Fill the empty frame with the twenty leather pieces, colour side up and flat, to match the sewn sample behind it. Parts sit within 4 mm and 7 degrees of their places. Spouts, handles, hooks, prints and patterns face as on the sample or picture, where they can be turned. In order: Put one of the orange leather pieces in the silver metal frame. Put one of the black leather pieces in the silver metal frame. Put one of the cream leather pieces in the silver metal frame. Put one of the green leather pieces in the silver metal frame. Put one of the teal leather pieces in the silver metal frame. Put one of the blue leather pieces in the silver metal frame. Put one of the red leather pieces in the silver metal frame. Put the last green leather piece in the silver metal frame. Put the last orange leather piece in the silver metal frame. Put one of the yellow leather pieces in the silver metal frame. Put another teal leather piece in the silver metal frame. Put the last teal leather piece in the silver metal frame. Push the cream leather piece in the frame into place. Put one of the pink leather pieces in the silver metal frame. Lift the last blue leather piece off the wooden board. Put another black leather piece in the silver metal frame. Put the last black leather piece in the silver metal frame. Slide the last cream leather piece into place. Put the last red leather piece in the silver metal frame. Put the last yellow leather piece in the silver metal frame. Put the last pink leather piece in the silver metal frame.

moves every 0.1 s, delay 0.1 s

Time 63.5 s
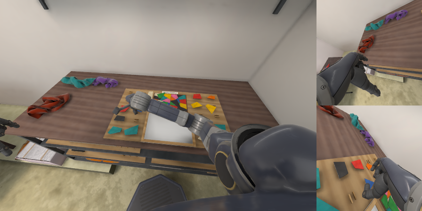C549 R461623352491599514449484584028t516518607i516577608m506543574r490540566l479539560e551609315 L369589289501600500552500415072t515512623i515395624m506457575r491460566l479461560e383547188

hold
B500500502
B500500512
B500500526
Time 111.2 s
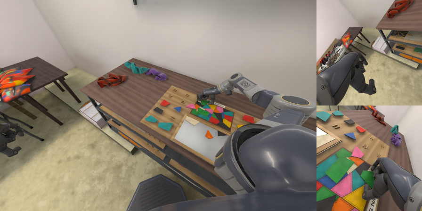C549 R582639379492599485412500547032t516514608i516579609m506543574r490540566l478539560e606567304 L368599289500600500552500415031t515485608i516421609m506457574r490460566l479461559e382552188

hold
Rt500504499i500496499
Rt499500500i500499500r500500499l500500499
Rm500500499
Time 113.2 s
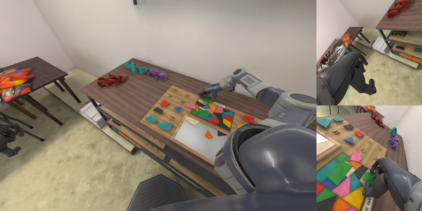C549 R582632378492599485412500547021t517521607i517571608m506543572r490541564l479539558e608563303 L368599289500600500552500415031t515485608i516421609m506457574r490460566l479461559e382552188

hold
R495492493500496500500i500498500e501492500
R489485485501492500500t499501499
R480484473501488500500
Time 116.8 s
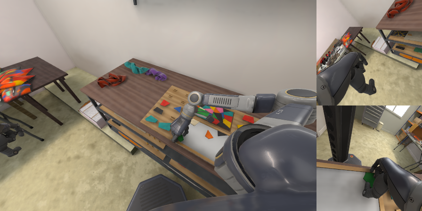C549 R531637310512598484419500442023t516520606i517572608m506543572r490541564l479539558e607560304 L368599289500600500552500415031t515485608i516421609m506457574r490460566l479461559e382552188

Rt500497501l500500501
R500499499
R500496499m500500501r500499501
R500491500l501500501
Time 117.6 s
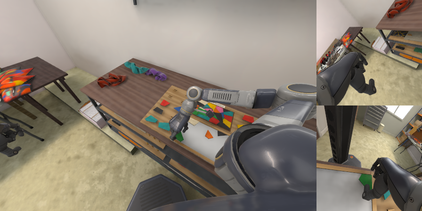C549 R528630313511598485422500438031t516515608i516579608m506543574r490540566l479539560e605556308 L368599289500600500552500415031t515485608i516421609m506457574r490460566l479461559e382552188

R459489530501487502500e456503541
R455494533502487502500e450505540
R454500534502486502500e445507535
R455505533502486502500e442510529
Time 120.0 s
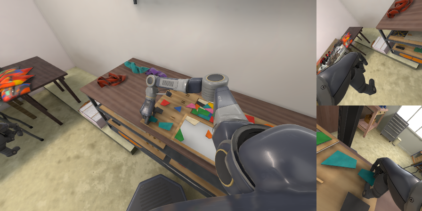C549 R490638342510599495455500411023t516520607i517574608m506543574r490540566l479539560e557567334 L368598289500600500552500415031t515485608i516421609m506457574r490460566l479461559e383552187

Rt500498499
Ri500497500m500500499r500501499l500500499
hold
hold
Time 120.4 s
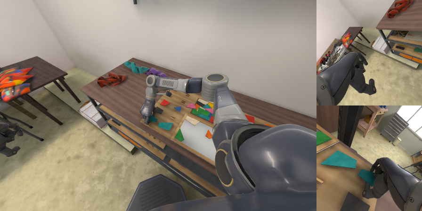C549 R490638342510599495455500411025t516519606i517573607m506544573r490540565l478539559e557567334 L368598289500600500552500415031t515485608i516421609m506457574r490460566l479461559e383552187

Rr500500499
hold
hold
R501497500
R501495500
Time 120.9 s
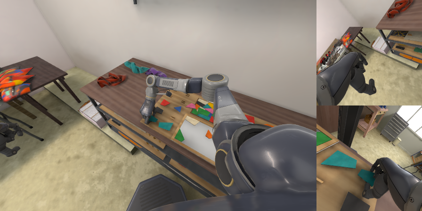C549 R490638342510599495455500411025t516518606i517572607m506543573r490541564l478539558e557567334 L368598289500600500552500415031t515485608i516421609m506457574r490460566l479461559e383552187

R501492499
R501491499e499491501
R501489499t500504500i500496500m500500502r500500502l500500501e499491501
R501489499
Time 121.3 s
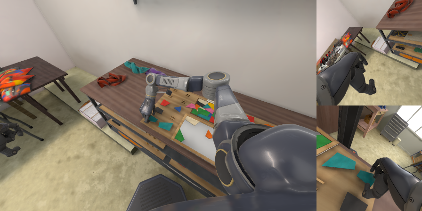C549 R490635342510599495455500411024t516519606i517572607m506543573r490541564l478539558e557565334 L368599289500600500552500415031t515485608i516421609m506457574r490460566l479461559e383552187

R502490499m500500501
R502492500t501502500i500499500
R501495500t500499500
Rt500501500
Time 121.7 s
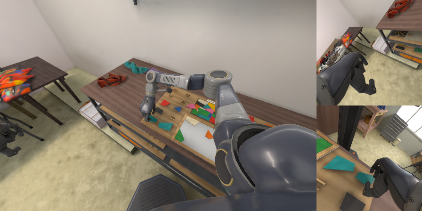C549 R490631342510599495455500411018t517523606i517569607m506543574r490540566l478539559e558563335 L368599289500600500552500415031t515485608i516421609m506457574r490460566l479461559e383552187

Rt500501500i500499500r500500499
Rt500501500m500500499
R503497500500502500500 L505500501500501500500t500501501i500499501
R506491500501509500500i500501500 L513501504500504500500
R512484502502517500500i500502500m500500501 L525504509500509500500t500501500
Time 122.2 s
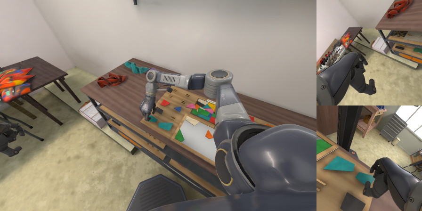C549 R490630342510599495452500412017t517524606i517568607m506543573r490540565l478539559e559563335 L369599290501600500551499414032t515486609i515420610m506457574r490460566l479461559e383552188

R524480505503525500500r500500501e543486488 L537506515500513499500e493502514
R533478507504532500500e554481481 L547508519500515499500
R539478509504537500500i500501500e559480472 L553509521500517499500
R541480510503539501500e556479466 L555510522500517499500
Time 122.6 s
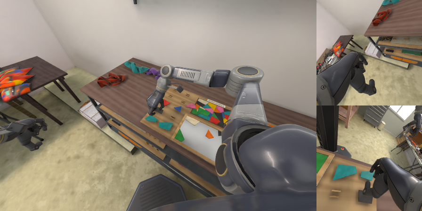C549 R503620345508600497417505445018t517524606i517570608m506543574r490540566l478539559e583554326 L389603298502600499530499405033t515486609i516420610m506457574r490460566l479461559e378553196

R542482509503539501500e552478460 L555511522500517498500
R543482509503539500500e544476457 L554511522500516498500
R543483510503539500500e537475455 L554511522500515498500
R543484510502539500500e532479454 L555511522500515498500
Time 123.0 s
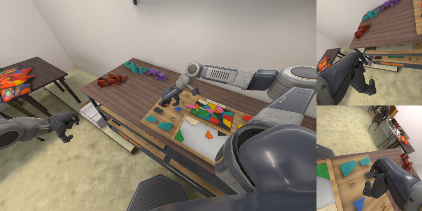C549 R521613350505600497400505502018t517523606i517570608m506543574r490540566l478539559e604544307 L413608309504600498505498400033t515486609i516420610m506457574r490460566l479461559e373555214

R544485510502539500500e527487455 L554511523500514499500
R544486510502539501500e523493456 L554512523500513499500
R543485510502540501500e518496459 L554512522501512498500
R543485509502540501500e514498462 L554512522501511498500
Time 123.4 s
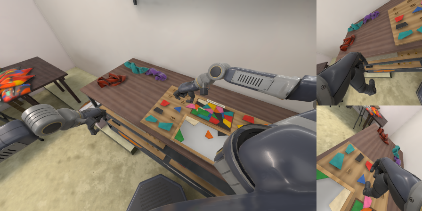C549 R538608354503600498415504552018t517523606i517570608m506543574r490540566l478539559e612540292 L434613318505600497487497401033t515486609i516420610m506457574r490460566l479461559e373558233

R543486509502539501500e510499468 L554512522501511498500
R541487509501538501500e507500475 L553513522501510498500
R537489509501534501500e504502484 L553514522500509498500
R531491507501529501500e502505491 L553514522500509498500
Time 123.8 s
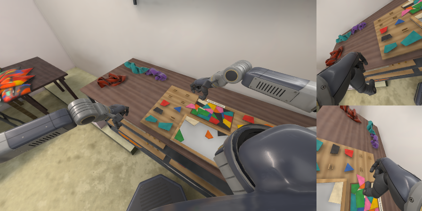C549 R556602359501600499457501590018t517523606i517570608m506543574r490540566l478539559e617540277 L457619328507600496471498404033t515486609i516420610m506457574r490460566l479461559e380563257

R523493505500522500500e501501496 L553515522501508498500
R514495502500514500500e499496499 L551517520501507498500
R506497500 L544517518501506499500
L535515514501504499500
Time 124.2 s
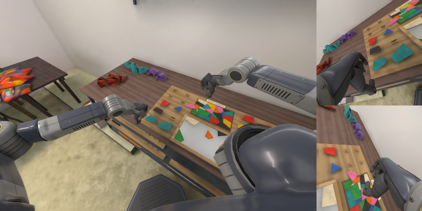C549 R565599361500600500485500599018t517523606i517570608m506543574r490540566l478539559e618540273 L482627339509599495459499409033t515486609i516420610m506457574r490460566l479461559e398570279

R499499498500500500500 L523514509501503499500
L513511505501502499500
L505505502
hold
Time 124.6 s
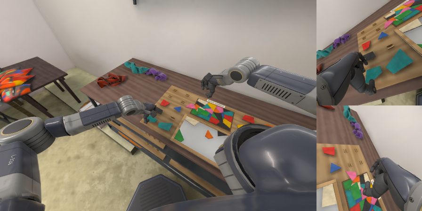C549 R565599361500600500485500599018t517523606i517570608m506543574r490540566l478539559e618540273 L490632342509599495456500410033t515486609i516420610m506457574r490460566l479461559e404573283

R499499499
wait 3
R499499498 L498499499
hold
hold
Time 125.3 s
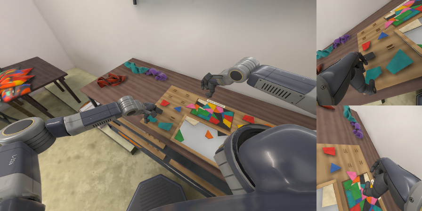C549 R565599361500600500485500599018t517523606i517570608m506543574r490540566l478539559e618540273 L489632342510599495456500410033t515486609i516420610m506457574r490460566l479461559e403573283

hold
L499505498
L499510498
L499512498500500499500
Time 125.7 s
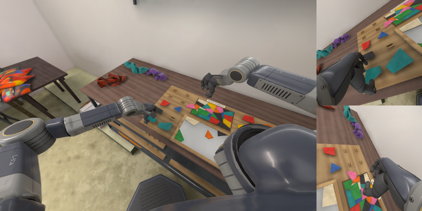C549 R565599361500600500485500599018t517523606i517570608m506543574r490540566l478539559e618540273 L489634342510599495456500410033t515486609i516420610m506457574r490460566l479461559e403574283

L500512498
L499508498
L500504499
hold
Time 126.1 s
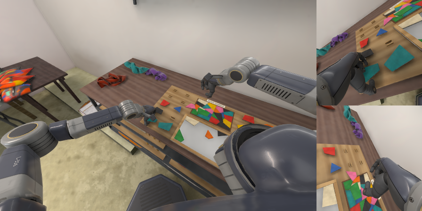C549 R565599361500600500485500599018t517523606i517570608m506543574r490540566l478539559e618540273 L489638342510599495456500410033t515486609i516420610m506457574r490460566l479461559e404577282

hold
Lt500499499i500501499
Lt500497499i500503499m500500499
Lt500498499i500502498m500499500
Lt500497500i500503500m500500499
Lt500501500i500499500m500500501
Lt500498500i500502500m500500499
Lt501495499i501505498m500500497r500500497l500500497
L499500498t501494499i501506498l501500497
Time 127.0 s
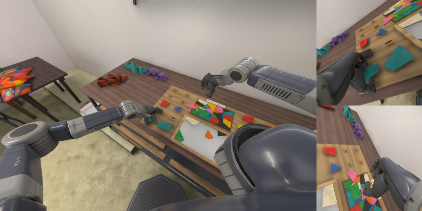C549 R565599361500600500485500599018t517523606i517570608m506543574r490540566l478539559e618540273 L489638342510599495456500410029t515484608i516423609m506456574r490460566l479461559e404578282

Lt500502499i500497499m500500502r500500501l500500501
L499500499r500500502l500500502
Lt500499500i500504501r500500502l500500502
L500500499t501496500i501505501r500500501
